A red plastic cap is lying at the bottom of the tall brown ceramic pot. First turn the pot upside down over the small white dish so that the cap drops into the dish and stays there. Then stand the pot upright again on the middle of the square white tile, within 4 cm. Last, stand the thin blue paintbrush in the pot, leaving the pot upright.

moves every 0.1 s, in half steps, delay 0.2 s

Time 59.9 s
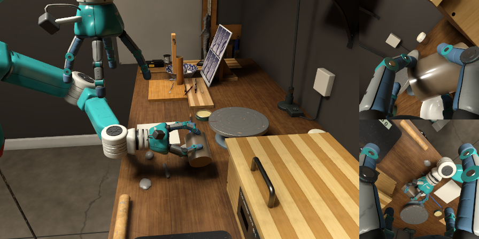C529 R465546374500600500493500600126t500427623i572500623m500572623r428500623e445506306 L508605411599505515514505401081t500541623i513500623m500447623r442500627e415590463

L490504538450498489500
L491504536450498489500e466512515
L493504533450500489500
L494502529450500489500
L493504521448498492500
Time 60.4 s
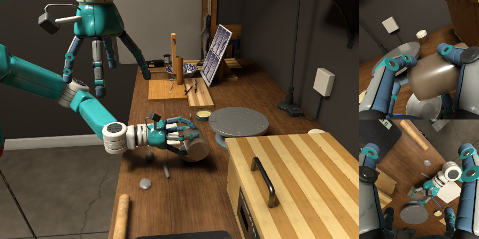C529 R465546374500600500493500600126t500427623i572500623m500572623r428500623e445506306 L506607421599502515514461409081t500541623i513500623m500447623r442500627e406595467

L494502515450498491500
L496502513450500489500
L498500510448500490500e481518493
L498498510448500490500
L496496511450500491500
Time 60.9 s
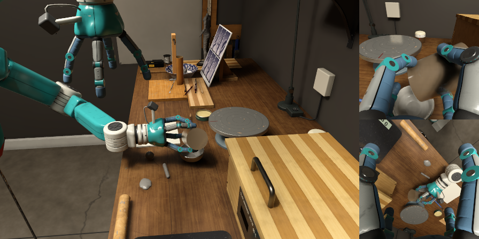C529 R465546374500600500493500600126t500427623i572500623m500572623r428500623e445506306 L506609426599500514510423437081t500541623i513500623m500447623r442500627e398600467

L496496511450500491500
L495494509450500491500
L496492511450500491500
L498492510448500490500e482516489
L498492510450500489500
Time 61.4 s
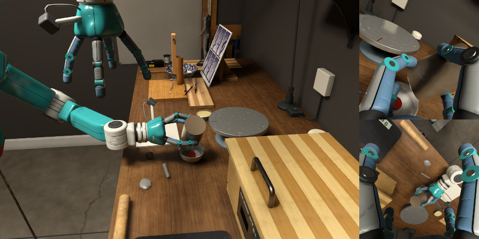C529 R465546374500600500493500600126t500427623i572500623m500572623r428500623e445506306 L505609429599500515503402479081t500541623i514500623m500447623r442500627e393605464

L497492509452500491500
L495492509456500492500
L497492509463500494500
L497494505473500496500
L498496502483500496500
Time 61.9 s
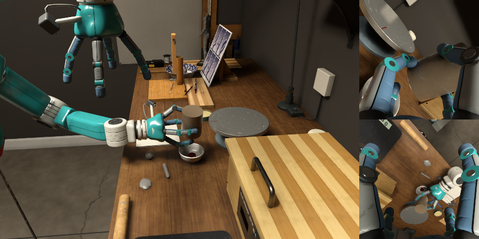C529 R465546374500600500493500600126t500427623i572500623m500572623r428500623e445506306 L505608432599498515495403523081t500541623i514500623m500447623r442500627e388610460

L498496500
L498496500498500498500
hold
hold
L496494503506500501500
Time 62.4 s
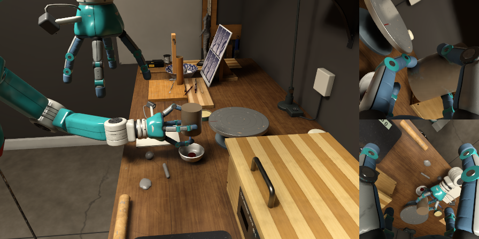C529 R465546374500600500493500600126t500427623i572500623m500572623r428500623e445506306 L505607432599498515493406534081t500541623i514500623m500447623r442500627e387611458

L495494505516502502500
L491492507529504504500
L489490508541506504500
L485486510553508504500e500460551
L484486513561508505500e500452555
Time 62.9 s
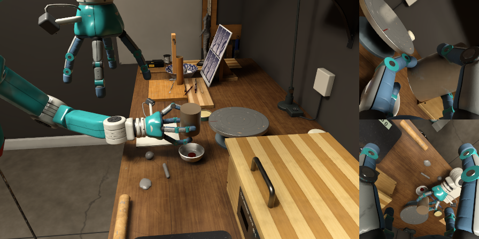C529 R465546374500600500493500600126t500427623i572500623m500572623r428500623e445506306 L503607434599498513495402518081t500541623i514500623m500447623r442500627e386609462

L484484515563508504500e500450553
L484484515563508504500e499450549
L484484515563508504500e501444548
L484486515563508504500
L482486515563508504500
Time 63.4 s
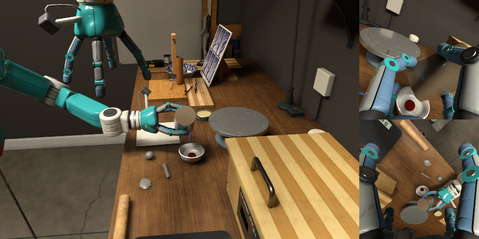C529 R465546374500600500493500600126t500427623i572500623m500572623r428500623e445506306 L500604437600497504499408462081t500541623i514500623m500447623r442500627e386597475

L482488515563510503500
L480490517562510497500
L479494519561512491500
L475502520559514487500
L473504524558516481500e476476516
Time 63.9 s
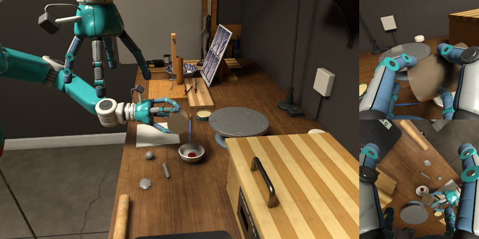C529 R465546374500600500493500600126t500427623i572500623m500572623r428500623e445506306 L496602441600499496496440420081t500541623i514500623m500447623r442500627e385583485

L472506527558518479500
L471506525557518477500
L471508525557518477500
L473506524559518477500
L473504524559520477500
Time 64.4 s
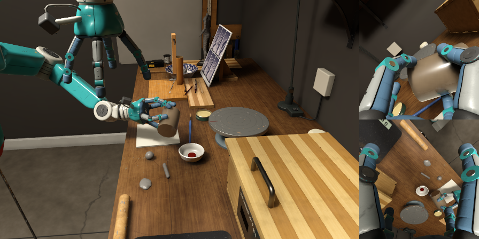C529 R465546374500600500493500600126t500427623i572500623m500572623r428500623e445505306 L488604448596488476475499403081t500541623i513500623m500447623r442500627e379576490

L473502524557520477500
L472504527557518477500
L471504525559518477500
L473504524559518479500
L473504524558518479500
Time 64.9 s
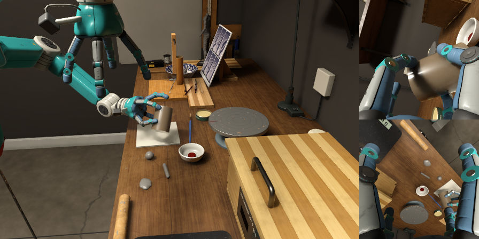C529 R465546374500600500493500600126t500427623i572500623m500572623r428500623e445505306 L482606454588487455466549420081t500541623i513500623m500447623r442500627e378568493

L473506524555518477500
L475510522552516480500
L482516517540512486500
L488522512529510490500
L491528505515506494500e510512497
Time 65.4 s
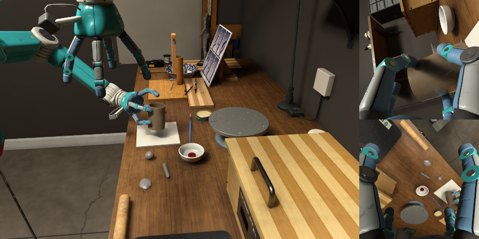C529 R465546374500600500493500600126t500427623i572500623m500572623r428500623e445505306 L475609460578499438471588462081t500541623i513500623m500447623r442500627e377561494

L494530503506502497500e514518496
L498524500
L500520498
L498510500
L498504500
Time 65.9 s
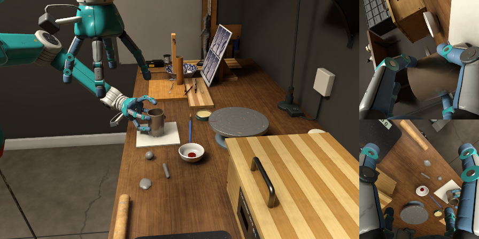C529 R465546374500600500493500600126t500427623i572500623m500572623r428500623e445506306 L473617461575504435474594476081t500541623i513500623m500447623r442500627e379564494

hold
hold
Lt500504500i509500500r495500500
Lt500507500i508500499r490500498
Lt500510500i508500499r481500493
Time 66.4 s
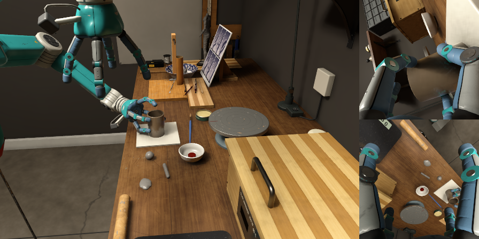C529 R465546374500600500493500600126t500427623i572500623m500572623r428500623e445506306 L473618461576504435475594476081t500541623i514500623m500447623r442500627e380565493

Li510500500r481500493
Lt500501500i509500501r481500491
Lt500497500i506500501r482500490
Lr484500490
hold
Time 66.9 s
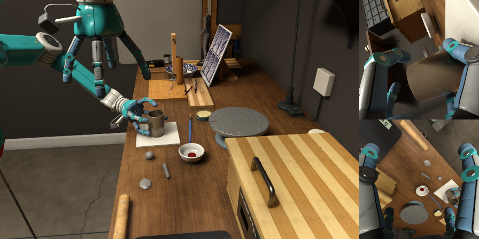C529 R465546374500600500493500600126t500427623i572500623m500572623r428500623e445506306 L473619461576504435474594476089t500550623i526500623m500447623r419500619e380565493

L498498500
hold
Lr498500498
hold
Lt500502500i519500500m500504500r522500512
L492494503i521500500r534500513
L483488511m500504500
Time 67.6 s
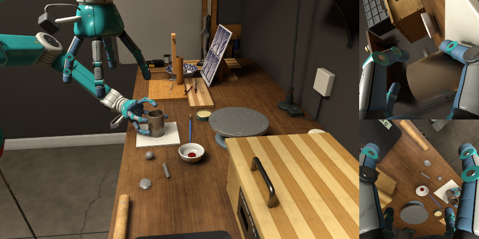C529 R465546374500600500493500600126t500427623i572500623m500572623r428500623e445506306 L473619461576504435474594476087t500547623i528500623m500447623r405500610e380565493

L475476520502500500500r518500503
L467466525506504499500r513500500
L467452525512510496500r512500500
L473438520519514495500t500503500i499500500m500502500r501500500
L488424512527520494500t500495500i489500499m500512499r508500501
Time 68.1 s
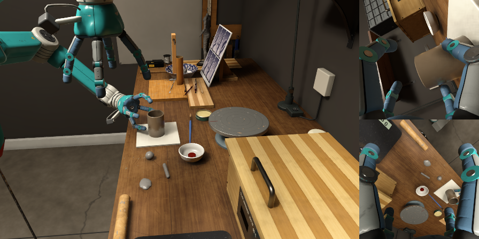C529 R465546374500600500493500600126t500427623i572500623m500572623r428500623e445506306 L468615465575505434474594478085t500549623i548500623m500451623r440500623e376560495

L499418504533526493500t500499500i501500500m500500501r504500500
L510424500537530492500m500498500
L516434502539530492500t500499501i503500501m500498501r503500500
L521452505541528492500t500501501i503500500m500497500
L525466506541528492500t500501500r501500500
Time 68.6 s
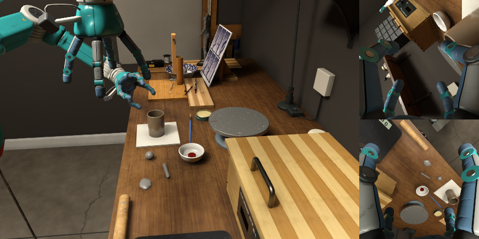C529 R465546374500600500493500600126t500427623i572500623m500572623r428500623e445506306 L465598468563518425478597505078t500547623i544500623m500456623r449500623e374543496

L531482505539530492500
L535490507541530492500
L536494509541530492500
L533494507541530492500
L533494507539530492500
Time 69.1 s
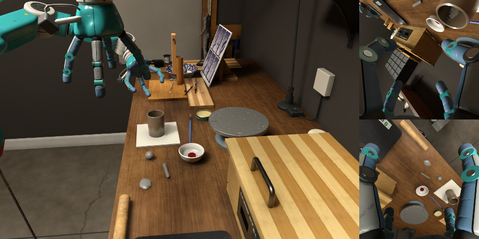C529 R465546374500600500493500600126t500427623i572500623m500572623r428500623e445506306 L472589469543546422495587549083t500549623i549500623m500452623r451500623e382540494

L533494507539528492500
L533498507541528492500
L533504505541530492500
L533514505542530494500
L533522507541528492500
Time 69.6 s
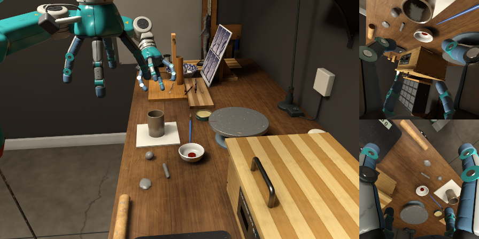C529 R465546374500600500493500600126t500427623i572500623m500572623r428500623e445506306 L482589471527571435518563576084t500549623i549500623m500452623r451500623e396541491

L531528507541528492500
L529532508539530492500
L531532505539530492500e539498480
L531534505541530492500
L531534507541530492500
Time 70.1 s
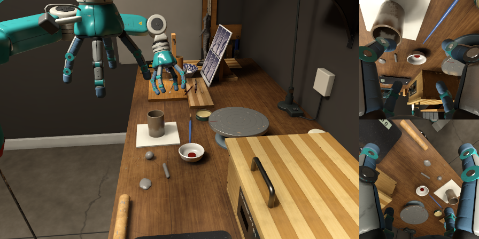C529 R465546374500600500493500600126t500427623i572500623m500572623r428500623e445506306 L491597474518590460544529585084t500549623i549500623m500452623r451500623e409542485

L529534506539528492500
L527528504535524493500
L523524503529522494500
L515516504521516495500
L509510503514510496500
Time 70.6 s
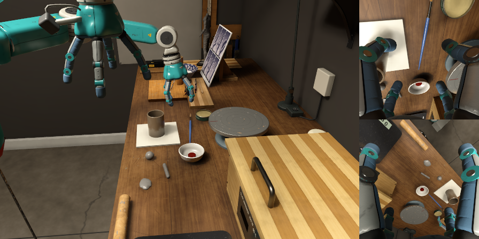C529 R465546374500600500493500600126t500427623i572500623m500572623r428500623e445506306 L499606476518597487565498576084t500549623i549500623m500452623r451500623e417543480

hold
hold
hold
L500504500t500491500i491500500m500508500r508500500
L504514501t500488500i488500500m500511500r512500500
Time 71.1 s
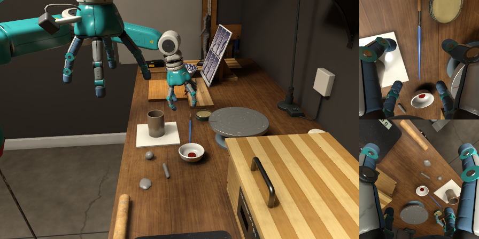C529 R465546374500600500493500600126t500427623i572500623m500572623r428500623e445506306 L502610477521598499573485567084t500549623i549500623m500452623r451500623e419543478

L508528501502500500500t500488500i488500500m500512500r512500500
L512540502t500488500i488500500m500512500r512500500
L513548504t500494500i494500500m500506500r506500500
L515552504t500491498i486500497m500514497r514500497
L512550502t500497500i497500500m500504500r503500500
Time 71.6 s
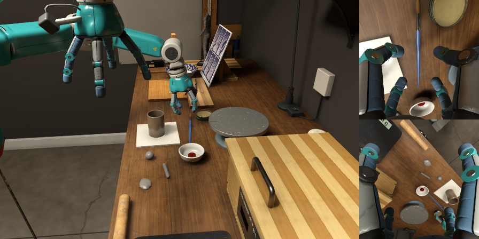C529 R465546374500600500493500600126t500427623i572500623m500572623r428500623e445506306 L504616477521598500572485567059t500535623i536500623m500463624r463500623e421547476

L508544501t500497500i495500499m500506499r505500499
L504536501t500486496i481500493m500520493r519500493
L502528502t500499501i500500501m500500501r501500501
L500518500t500494498i491500497m500509497r510500497
L498512498t500507502i509500503m500490503r491500503
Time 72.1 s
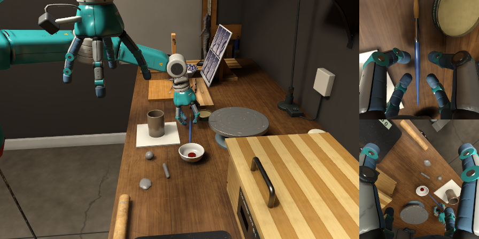C529 R465546374500600500493500600126t500427623i572500623m500572623r428500623e445506306 L507630478521598499572485567029t500522621i520500620m500480620r479500620e426556470

L498508500i507500502r493500502
L498504500
Lt500502501
Lm500497501
Li502500501m500497501
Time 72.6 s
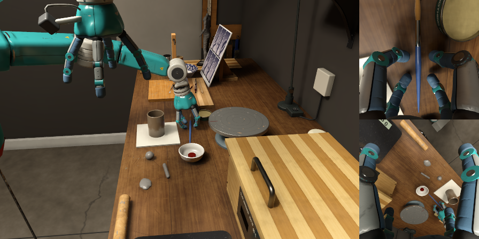C529 R465546374500600500493500600126t500427623i572500623m500572623r428500623e445506306 L507633478521598499572485567040t500528623i527500622m500474622r473500623e427558469

Lm500496501
Lt500496500i498500501m500501501r504500500
L498502500t500495500i496500501m500503501r505500500
Lt500495500r505500500
L498504500t500495500i495500500m500504500r505500500
Lt500495500i495500500m500505500r505500500
Lt500495500i495500500r505500500
L500504500t500495500i495500500m500504500r505500500
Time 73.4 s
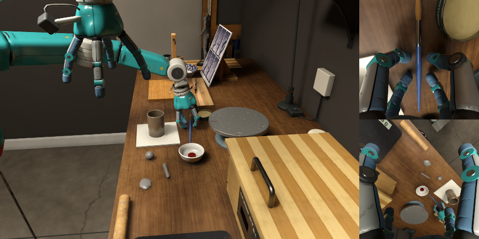C529 R465546374500600500493500600126t500427623i572500623m500572623r428500623e445506306 L507633478521598500572485567033t500523623i524500623m500476623r477500623e427558469

Lt500495500i495500500m500504500r505500500
L500504498t500495500i496500501r505500500
L500504498t500495500i496500501m500503501r505500500
Lt500495500i496500501m500503501r505500500
L500506498t500495500i496500500m500503501r506500500
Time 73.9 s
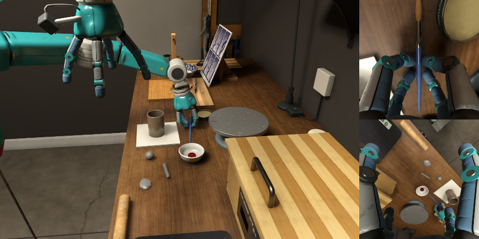C529 R465546374500600500493500600126t500427623i572500623m500572623r428500623e445506306 L507633478521598500572485567018t500515623i516500623m500483622r484500623e427559468

Lt500500499i501500500m500504501r506500500
Lt500501499i501500500m500504500r506500499
Lt500495498i495500498m500503498r505500497
Lt500491497i490500496m500506497r508500495
Lm500507496r509500494
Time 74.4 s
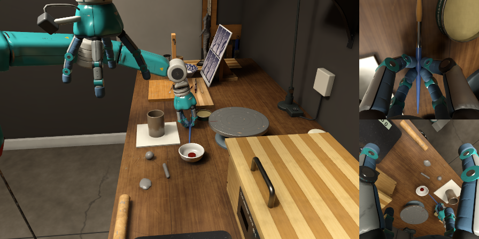C529 R465546374500600500493500600126t500427623i572500623m500572623r428500623e445506306 L507633478521598500572485567011t500512623i513500623m500488623r489500624e427559468

L498500500t500494497
L498494500m500508496r508500496
L498486498t500494497
L496476499t500493497i490499495m500509495
L496462501t500492496i488499494m500510494r510499495
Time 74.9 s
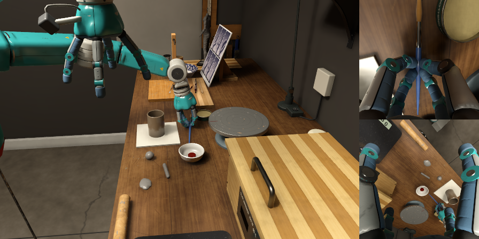C529 R465546374500600500493500600126t500427623i572500623m500572623r428500623e445506306 L507633478521598500572485567009t500510623i512500623m500488623r491500623e427559469

L494454501i488499493m500511494r510499494
L496454499i487499493r510499494
L496456499i487499493r510499495
L496466501i487499493r510499495
L496476501i487498493r510498495
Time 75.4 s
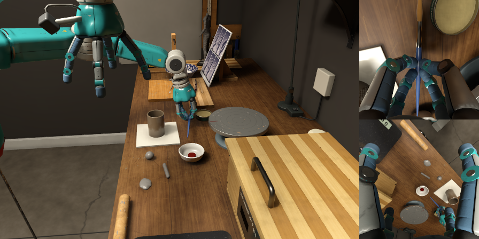C529 R465546374500600500493500600126t500427623i572500623m500572623r428500623e445506306 L506624478521598500572485567008t500509623i512500623m500488622r491500623e425553472

Li487498493r510498495
L498494498i487498493r510498495
Li487498493r509498495
Li487498493r509498495
Li487497493r509497495
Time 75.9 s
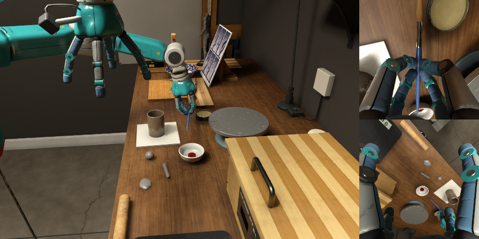C529 R465546374500600500493500600126t500427623i572500623m500572623r428500623e445506306 L506619478521598499572485567008t500509623i512500623m500488622r491500623e424550474

L500492500501504496500i487497493r509497495
L504486499503510493500i487497493m500512494r509497495
L506478499504518489500i487497493r509497495
L510470498505526483500i487497493r509497496
L514462500509532476500i487497492r509497495
L518458499510538472500i487497492r509497495
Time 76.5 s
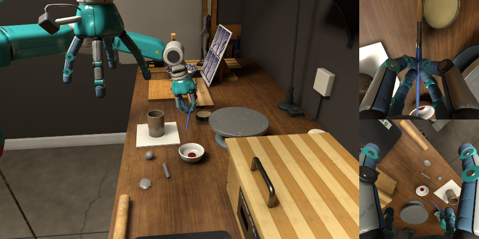C529 R465546374500600500493500600126t500427623i572500623m500572623r428500623e445506306 L507617477525597500576480562008t500509623i512500623m500488623r491500623e422549475

L518456497510540472500i487497492m500512493r509497495
L516454498510540472500i487497492r509497495
L514452496510540472500i487497492r509497495
L507452491510540472500i487496492r509497495
L502452486510540472500i487496492r509497495
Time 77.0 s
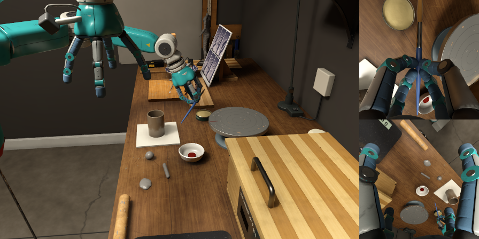C529 R465546374500600500493500600126t500427623i572500623m500572623r428500623e445506306 L512606477547588495584456531008t500509623i512500623m500488623r491500623e415546481

L500452484510540472500i487496492r509497495
L499452482510540472500i487496492r509497495
L497452480510540472500i486496492r509497495
L493452479512542472500i487496493r509497496
L489456479512542472500i487496493r509497496
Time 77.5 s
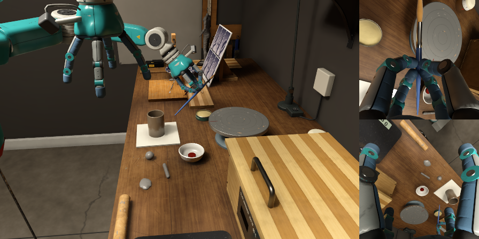C529 R465546374500600500493500600126t500427623i572500623m500572623r428500623e445506306 L514594473564574482575434495008t500509623i512500623m500488623r491500623e407544486

L485462478510542472500i487496493r509497496
L479468479510540472500i487496492r509497495
L472472478510540472500i487496492r509497495
L468474475512542472500i487496493m499513493r509497495
L468476475512542472500i487496493r509497495
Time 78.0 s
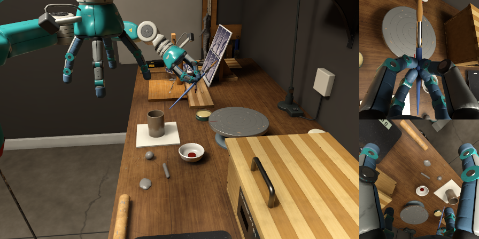C529 R465546374500600500493500600126t500427623i572500623m500572623r428500623e445506306 L511583467572559463548420464008t500509623i512500623m500488623r491500623e400547490

L466478477510542472500i487496493r509497495
L462482477510542472500i487496493r509497495
L457484480512542472500i487496493r509497495
L453488483512542472500i487496493r509497495
L449490484510542472500i487496493r509497495
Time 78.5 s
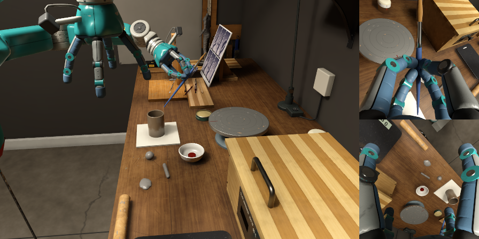C529 R465546374500600500493500600126t500427623i572500623m500572623r428500623e445506306 L503578461568546443512416447008t500509623i512500623m500488623r491500623e393553492

L447494484510540472500i487496493r509497495
L447494486510540472500i487496493r509497495
L452494489509536476500i487496493m499513493r509497495
L460494490507530481500i487496493m499513493r509497495e492504501
L471496492506522485500i487496493m499513493r509497495
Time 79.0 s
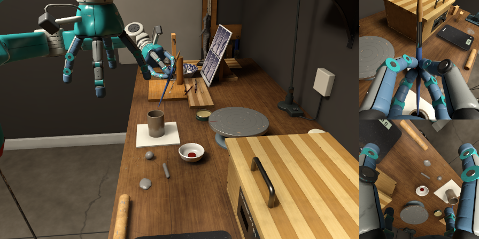C529 R465546374500600500493500600126t500427623i572500623m500572623r428500623e445506306 L488575456552536422465426443008t500509623i512500623m500488623r491500623e388559493

L481496495505514491500i487496493m499513493r509497495
Li487496493m499513493r509497495
L496498499500502500500i487496493m499513493r509497495
Li487496493m499513493r509497495
Li487496493m499513493r509497495
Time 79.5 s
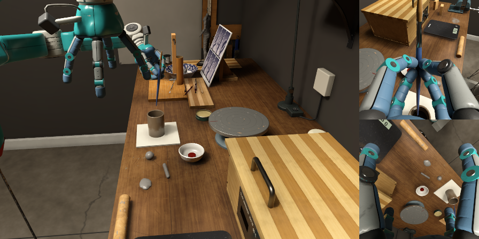C529 R465546374500600500493500600126t500427623i572500623m500572623r428500623e445506306 L481575454542534416448434447008t500509623i512500623m500488623r491500623e386559493

Li487496493m499513493r509497495
L500504500i487496493m499513493r509497495
L500512500i487496493m499513493r509497496
L498526502i487496493m499513493r509497496
L496536503498500502500i487496493m499513493r509497495
L495544505i487496493m499513493r509497495
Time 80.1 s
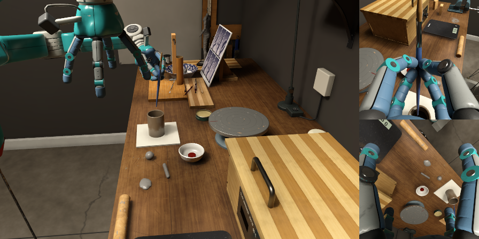C529 R465546374500600500493500600126t500427623i572500623m500572623r428500623e445506306 L481576454542534416448433447008t500509623i512500623m500488623r491500623e386560493

L495548507502498502500i487496493m499513493r509497495
L495550509i487496493m499513493r509497495
L493548509502500502500i487496493m499513493r509497495
L493548509i487496493m499513493r509497495
L495544507502500502500t500492495i487496493m499513493r509497495
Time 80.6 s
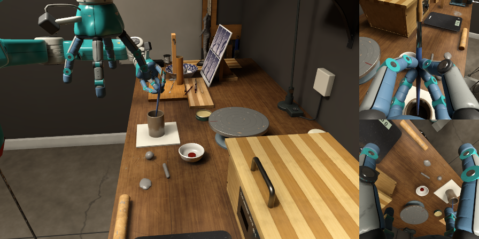C529 R465546374500600500493500600126t500427623i572500623m500572623r428500623e445506306 L481589456542535416449433446008t500509623i512500623m500488623r491500623e386566492

L495536507i487496493m499513493r509497495
L495526505502500500500i487496493m499513493r509497495
L496516503i487496493m499513493r509497495
L498506502t500493496i487496493m499513493r509497495
Li487496493m499513493r509497495
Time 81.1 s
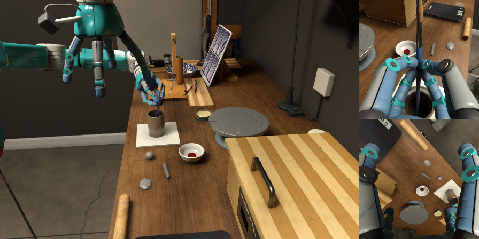C529 R465546374500600500493500600126t500427623i572500623m500572623r428500623e445506306 L480600458541537417450433446007t500508622i512500623m500488623r491500623e386571490

Li487496493m499513493r509497495
Li487496493m499513493r509497495
Li487496493m499513493r509497495
Lt500495497i490497495m499510495r507497496
L498498500t500498499i497499498m500503498r502499499
L496498503t500501500i501500500m500499500r499500500
Lt500502500i502500500m500498500r498500500
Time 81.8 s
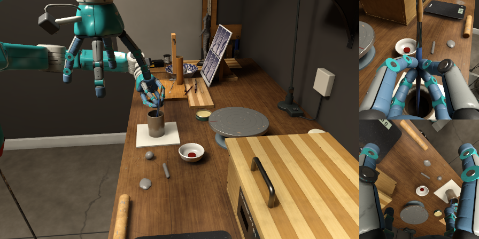C529 R465546374500600500493500600126t500427623i572500623m500572623r428500623e445506306 L480601458541537417450433445008t500509622i512500623m500488623r491500623e386571490

L496496503t500503500i503500500m500496500r497500500
L497494505t500507500i506500500m500494500r492500500
L493488509t500515500i514500500m500486500r485500500
L491482518t500522500i521500500m500479500r478500500
L486476524t500527500i527500500m500473500r473500500
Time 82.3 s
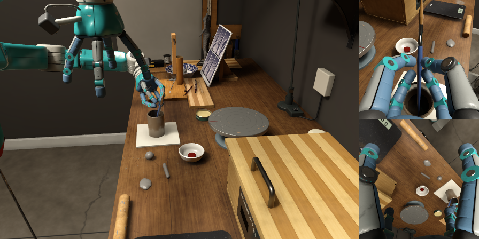C529 R465546374500600500493500600126t500427623i572500623m500572623r428500623e445506306 L479601459541537417450433445018t500514622i516500623m500483623r486500623e386571490

L481470535t500528500i529500500m500471500r471500500
L476464544t500528500i529500500m500470500r470500500
L473462551t500528500i529500500m500470500r470500500
L474462553t500521501i524500500m500477500r475500500
L473464551t500512500i515500499m500487499r485500499
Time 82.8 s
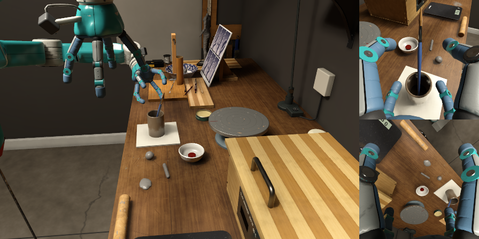C529 R465546374500600500493500600126t500427623i572500623m500572623r428500623e445506306 L475594468541537417450433445096t500554623i554500624m500445624r447500624e383567492

L476470544t500506499i506500499
L483478533
L489484520
Lt500501500
hold
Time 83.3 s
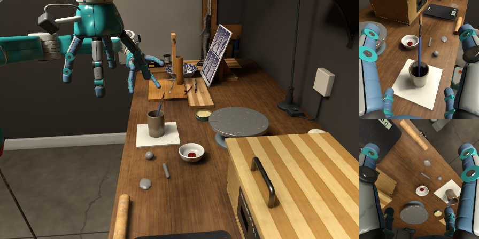C529 R465546374500600500493500600126t500427623i572500623m500572623r428500623e445506306 L469587479542537417450433445126t500572623i573500623m500428623r428500623e381562494

L498498500
hold
hold
hold
hold
